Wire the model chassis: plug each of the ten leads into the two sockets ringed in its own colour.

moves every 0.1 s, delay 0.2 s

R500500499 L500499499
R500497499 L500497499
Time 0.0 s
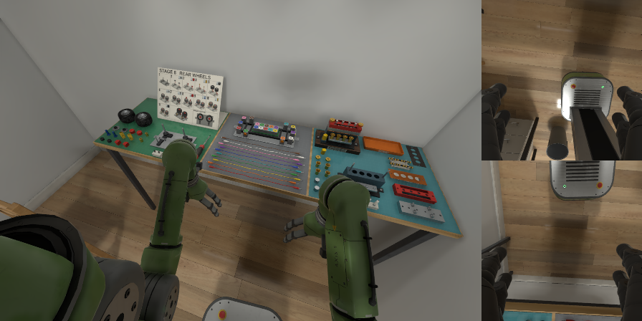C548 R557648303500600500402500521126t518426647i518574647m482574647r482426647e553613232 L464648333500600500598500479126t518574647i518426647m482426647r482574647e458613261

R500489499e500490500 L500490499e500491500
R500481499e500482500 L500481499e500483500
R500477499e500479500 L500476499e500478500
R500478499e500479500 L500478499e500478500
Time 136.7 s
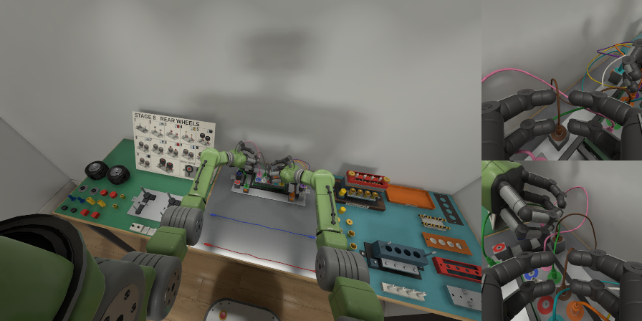C548 R538667390438547562571500571012t518486630i518514631m482515630r482484630e562626275 L518667408575547547553500415012t518514631i518486630m482485630r482515630e463624303

hold
R500499499
R500499499
L500499498
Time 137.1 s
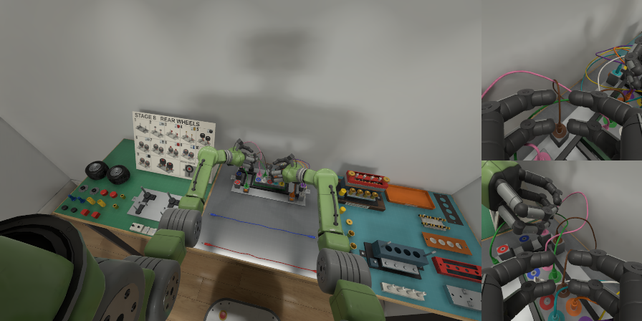C548 R539666389438547562571500571012t518486630i518514631m482514630r482485630e562626275 L517666407575547547553500415012t518514631i518486630m482485630r482514631e462624302

hold
R500498498 L499498498
R502491496 L497490496
R505482492 L493480492
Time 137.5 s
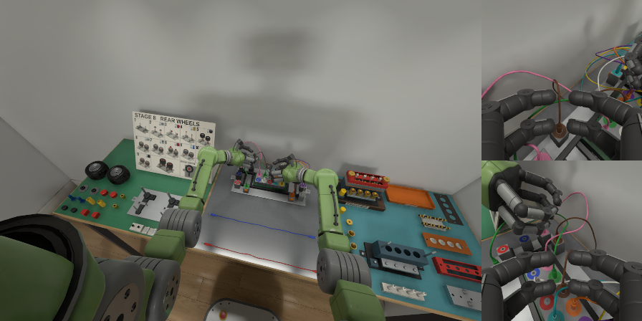C548 R539665389437547562571500571012t518486630i518514631m482514630r482485630e562626275 L517666407575547547553500415012t518514631i518486630m482485630r482514631e462624302

R508472482 L487471481
R510466471500499499500 L482467470500500501500
R509471463498498496500 L481472462500503505500
R506481458496497492500 L483481459500506510500
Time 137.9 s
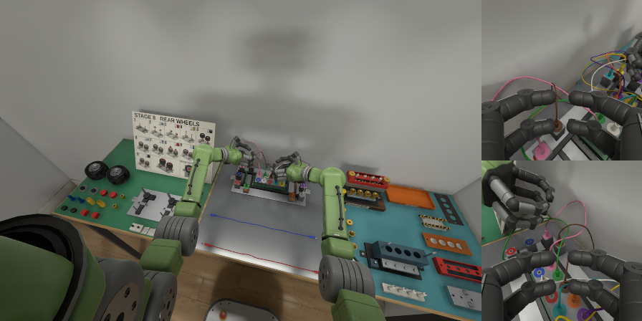C548 R542655382438547562570499571012t518486630i518514631m482514630r482486630e562626267 L512655399574548547553501415012t518514631i518486630m482485630r482514631e460626292

R504491461495495489500 L487491462499508513500
R503498466494494486500 L490498467499510515500
R502502470493494485500 L492502471499511516500
R502504470493493485500 L492503471499510517500
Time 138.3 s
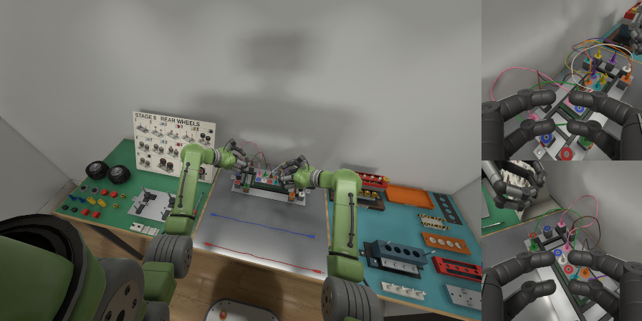C548 R545650366443561555566493575012t518486630i518514631m482514630r482486630e560626259 L506650384569560539543509410012t518514631i518486630m482485630r482514631e459626284

R503504470493493485500 L491502469499510517500
R505504469493494485500 L491503468499510516500
R507505469493494485500 L491504468499510516500
R509507470493493485500 L490505469499510517500
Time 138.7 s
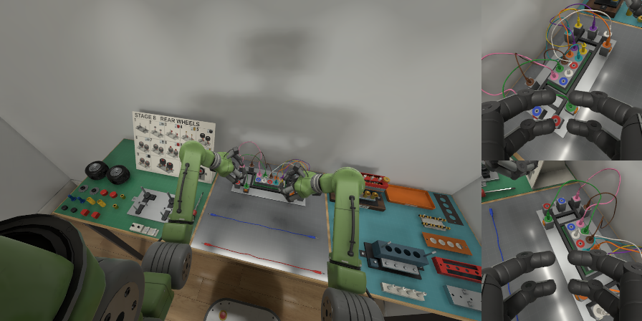C548 R546652353454577544557487581012t518486630i518514631m482514630r482486630e558624252 L502652371558576530527517405012t518514631i518486630m482485630r482514631e459624278

R512508472493493485500 L488506471499510517500
R514509474492494485500 L487508472498510516500
R515511476493494485500 L486510474498510516500
R516513477493494485500 L484512475499510516500
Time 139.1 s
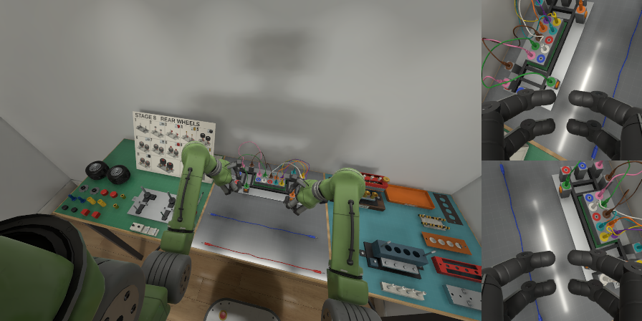C548 R552656341469589532546484587012t518486630i518514631m482514630r482486630e557623248 L496655358541589522509520402012t518514631i518486630m482485630r482514631e460623272

R515517478493494485500 L484516477499510517500e501506489
R514520480493494485500e497503493 L485520480499510517500
R513526482493494485500 L486526484499509516500
R512530484494495486500 L488531486499509515500
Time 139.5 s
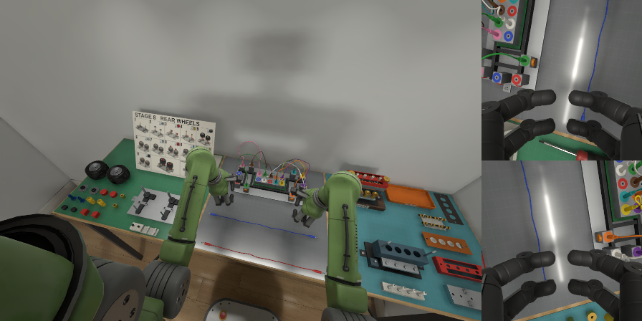C548 R559662332488597521534484593012t518486630i518514631m482514630r482486630e555623245 L489661349521596516489519402012t518514631i518486630m482485630r482514631e460624267

R510537486496496489500 L490540487499507512500
R510538488497497492500 L492542490500505509500
R507531490 L494535492
R504521494 L497522495
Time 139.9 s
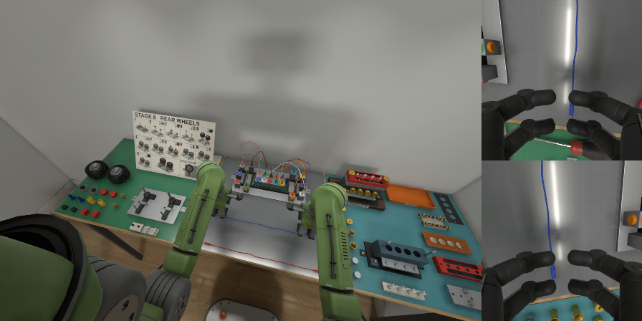C548 R565678325503599514525486596012t518486630i518514631m482514630r482486630e554627241 L484677344505599514476514404012t518514631i518486630m482485630r482514631e459629262

R501510497 L498511497500500500500
R500502499
hold
hold
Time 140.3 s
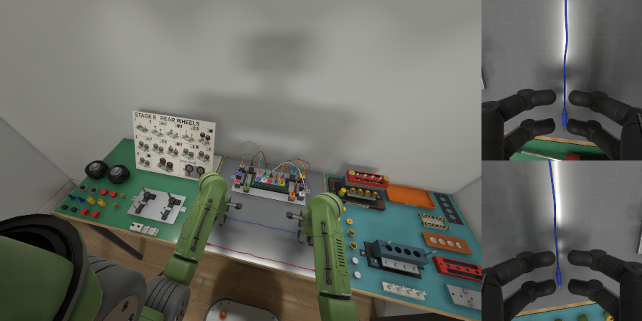C548 R566684324504599513525486596012t518486630i518514631m482514630r482486630e554629239 L483684343504599514475514404012t518514631i518486630m482485630r482514631e459631261

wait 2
R500510498500498500500 L500510500500499500500
R500520498500497500500 L500520500500498500500
R500521499 L500521500500498500500
R499517499500499500500 L500517500
R499513499 L500512499501499500500
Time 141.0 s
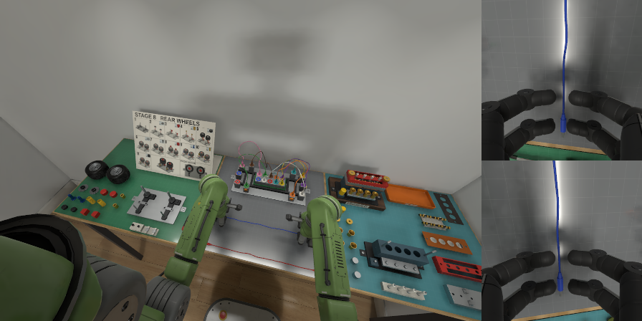C548 R566688324503599513523486596012t518486630i518514631m482514630r482486630e554630239 L483688343503599513476514404012t518514631i518486630m482485630r482514631e459632261

R500508499 L500508499
R500504498
L500501499
Rr500500501 Lr500501500
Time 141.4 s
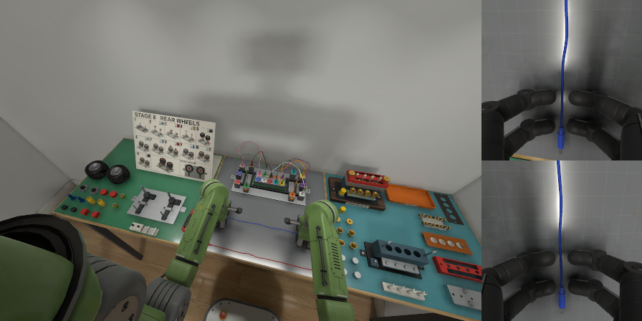C548 R566694324503599513522486597011t518487630i518514631m482514630r482486630e554632239 L483694343503599514478514404012t518514630i518486630m482485630r482513630e459634260

L500501499
Rt500501501i500497500m500498500r500501501 Lt500498500i500503500m500502500r500498500
Rt500503501i500495500m500495500r500504501 Lt500496500i500505500m500505500r500496500
Lt500496501r500496501
R500502500t500503501i500495500m500495500r500504501 L500501500t500497501i500505500m500505500r500496501
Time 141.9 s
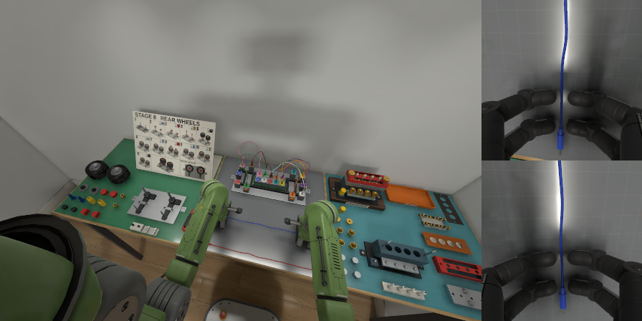C548 R566694324503599513522486597008t518488630i518512631m482513630r482488630e554632239 L483694343503599514478514404008t518512630i518488631m482487630r482512630e459634261

Rt500503501i500495500m500495500r500504501 Lt500497501i500505500m500505500r500496501
Ri500495500m500495500r500504501 Lt500497500i500505500m500505500r500496500
Rt500503501i500495500m500495500r500504501 Lt500497500i500505500m500505500r500495500
Rt500503501i500495500m500500499r500500501 Lt500496500i500505500m500505500r500495500
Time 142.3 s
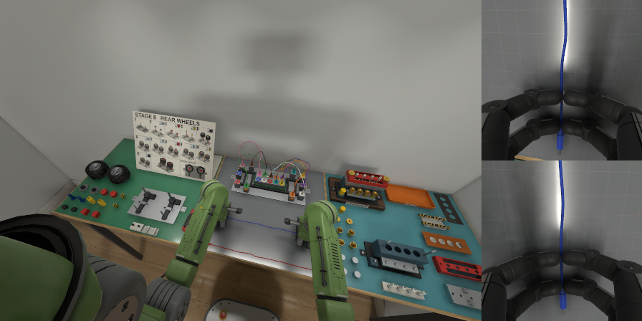C548 R566694324503599513522486597000t518493630i518507631m482508631r482492630e554632240 L483694343503599514478514404000t518508630i518493631m482493631r482507630e459634261

Rt500504500i500494499m500500499 Lt500496500i500506500m500506500
Rt500500499i500496499m500498499r500501500 Lt500495500i500506499m500501499r500499499
Rt500503498i500493495m500493497r500506497 Lt500495500
hold
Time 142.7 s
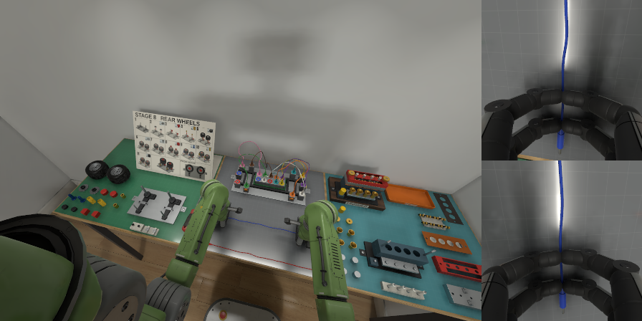C548 R566694324503599513522486597000t518493631i518506632m482508631r482492631e554632240 L483694344503599514478515404000t518506631i518494633m482493632r482507632e459634261

Rt500504498 Lt500498498i500507495m500505497r500495497
Lt500495495i500513491m500511494r500489494
Lt500491493i500518487m500516490r500484490
Lt500490493i500519486m500517489r500483489
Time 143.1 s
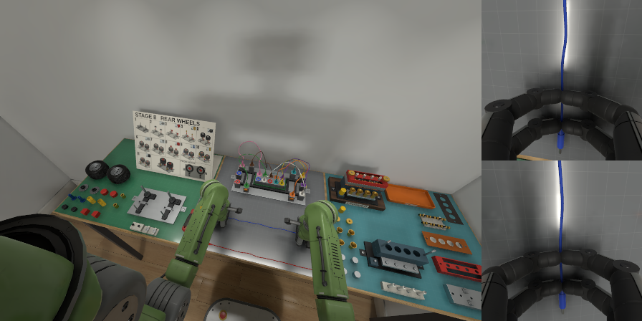C548 R566694324503599513522486597000t518493631i518505632m482507631r482493631e554632240 L483694343503599514478515404000t518505631i518495633m482493631r482507631e459634261

R500500500 L500500500
R500492502 L500491502m500517489
R501480505 L501479505t500491495i500517489m500515491r500485491
R501465509501501501500 L504465510500498497500t500494496i500512492m500510494r500490494
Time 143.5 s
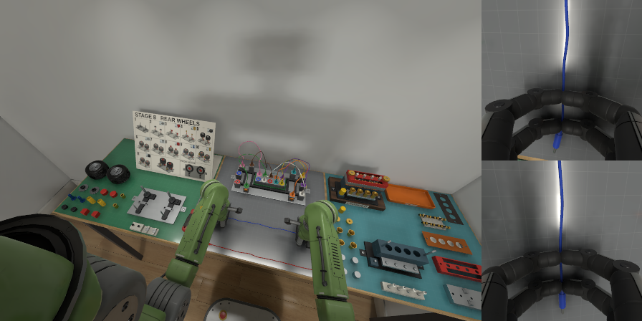C548 R566693324503599513522486597000t518493631i518505632m482507631r482493631e554632240 L483693343503599514478514404000t518505630i518495632m482494631r482507631e459633261

R500455513502502503500 L506458514501497494500t500495497i500511493m500509495r500491495e503493516
R499454518504503507500e502493510 L506460516501494491500m500510494e502492516
R499459521505505510500e505489519 L506467517501491488500t500494496i500513491m500511493r500489493e501495509
R499466523505507513500 L506472518501490486500t500495497i500511493m500510494r500490494
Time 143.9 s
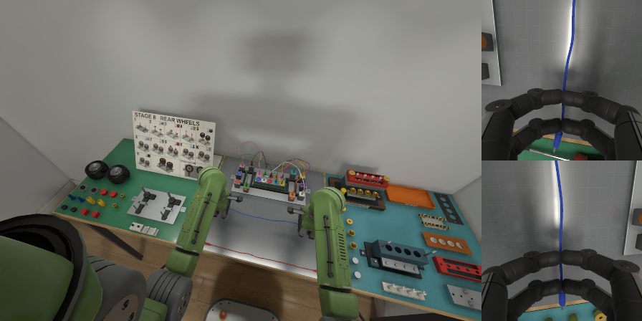C548 R565676330498599517526484595000t518493631i518506632m482507631r482493631e555628245 L485677349510598515484517403000t518505631i518495632m482494632r482507631e460630266

R499470524506508514500 L506476518501491485500m500509494r500491494
R498474525507508514500 L507478519502491485500
R497477527507507514500 L507480519502490485500
R496480528507507514500 L508481520502490485500m500509495r500491495
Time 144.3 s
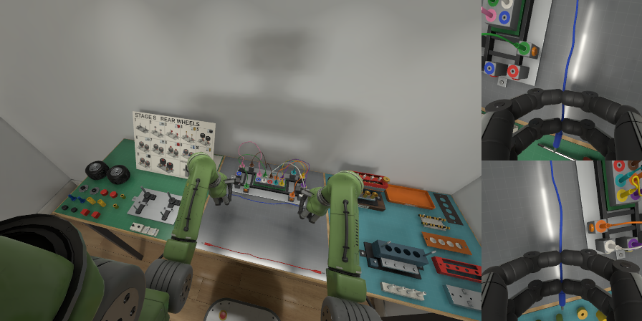C548 R564663341482595526539482590000t518493631i518506632m482507631r482493631e558623252 L489667357529594520502520402000t518505630i518495632m482494631r482507631e459628271

R495484529507508514500 L508484520502490485500
R494487530508508514500 L509485522502490485500m500510494r500490494
R492487531508508514500 L509487523502490485500t500494496i500512492m500511493
R490489529507508514500 L509489523502490485500t500493495i500514491m500512492r500488492
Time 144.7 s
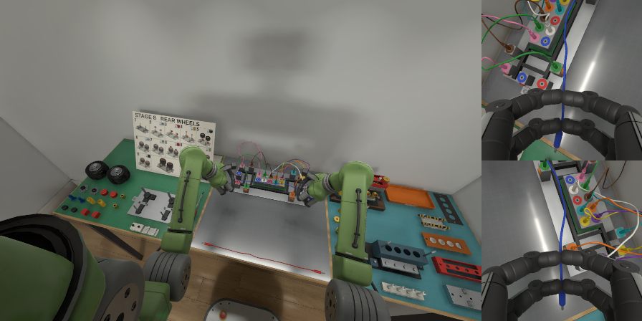C548 R562656355466586539553483583000t518493631i518506632m482507631r482493631e561621259 L493659367545585528522520404000t518505630i518495632m482494632r482507631e459627276

R487490528508508515500 L509490522502490485500t500492495i500515490m500514491r500487491
R485492527508508514500 L509491522502490486500t501491494i500516488m500515490r500485490
R482493525508508514500 L509491522503490486500t501490493i500518487m500516489r500484489
R479494523508508514500 L509491522503490485500m500517488r500483488
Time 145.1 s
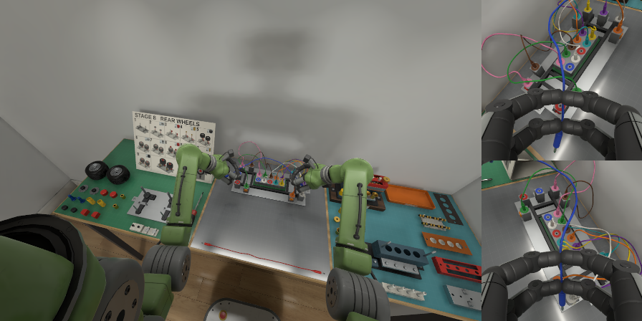C548 R556651368454572552565488575000t518493631i518506632m482507631r482493631e563621263 L497655378558573537540515409000t518505630i518495632m482494631r482507631e458627279

R477495522508508514500 L509491522502490485500r500483489
R472498521507507514500 L510491524502490485500
R467501521507507513500 L511493524502491486500
R462505522505505509500 L514501523502492488500
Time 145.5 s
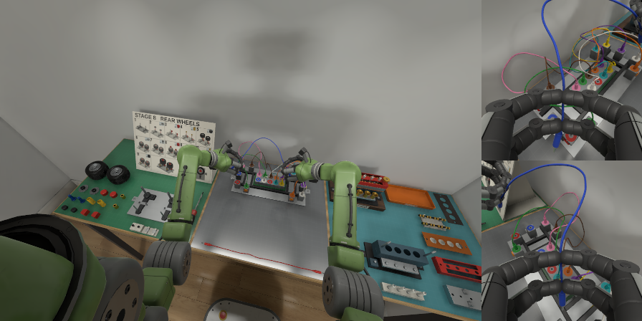C548 R546648379447556564575496566000t518493631i518506632m482507631r482493631e561624264 L502651389566558548555506417000t519505630i518495632m482494631r482507631e458628283

R459511522503503505500 L516512521502493491500
R462520519502502502500 L512528513502496495500
R469528515 L506539504
R481526508501500500500 L502534499
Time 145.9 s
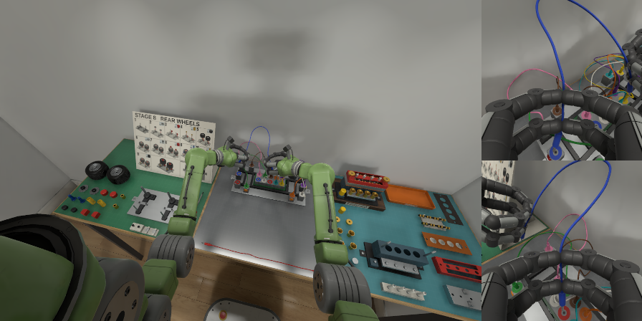C548 R530653389446548569579500562000t518493631i518506632m482507631r482493631e557625268 L507656398568548556563500422000t519505630i518495632m482494631r482507631e459630286

R491519502 L501521498500500500500
R497510499 L501510497t500493495i500514490m500513492r500488492
R499503498 Lt500495497i500510494m500509495r500491495
L500500498
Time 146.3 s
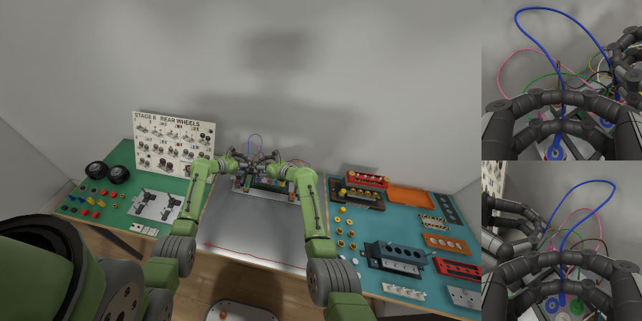C548 R525661392446547569579500562000t518493631i518506632m482507631r482493631e555627271 L508666398568547556563500423000t519505630i518495632m482494631r482507631e459632286

hold
hold
hold
hold
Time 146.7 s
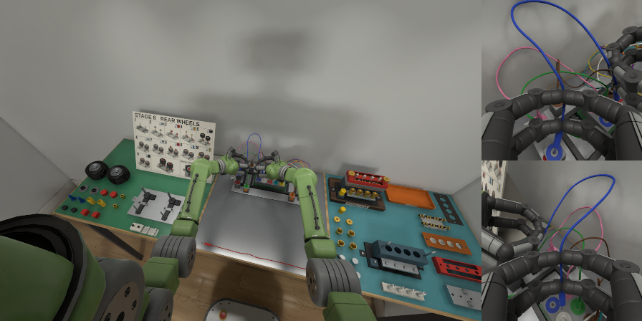C548 R525662392446547570579500562000t518493631i518506632m482507631r482493631e555627271 L508667398568547556563500423000t519506631i518495632m482494632r482507632e459632286

hold
hold
hold
L501503500
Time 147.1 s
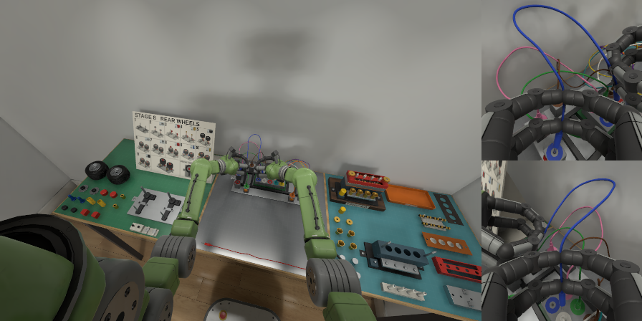C548 R525662392446547569579500562000t518493631i518506632m482507631r482493631e555627271 L508667398568547556563500423000t519506631i518495632m482494632r482507632e459632286

L502507501
L502507500
L501505499
L500503499
